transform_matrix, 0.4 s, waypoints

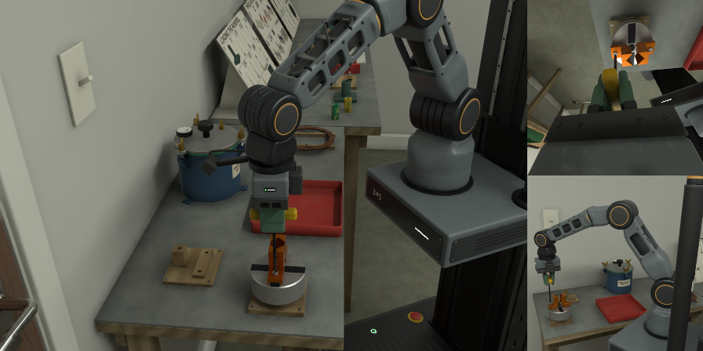R 527 176 198, 0 0 -100, -41 -91 0, 15. Base. Camera 783 845 679, -30 -82 -48, -93 36 -4
matrix: 0.910 -0.415 0.002 0.527 -0.415 -0.910 -0.002 0.176 0.002 0.001 -1.000 0.198; gripper: 0.015
base: 0.000 0.000 0.000

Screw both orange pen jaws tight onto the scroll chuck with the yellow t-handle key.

matrix: 0.957 -0.290 0.001 0.527 -0.290 -0.957 -0.003 0.176 0.002 0.002 -1.000 0.192; gripper: 0.000
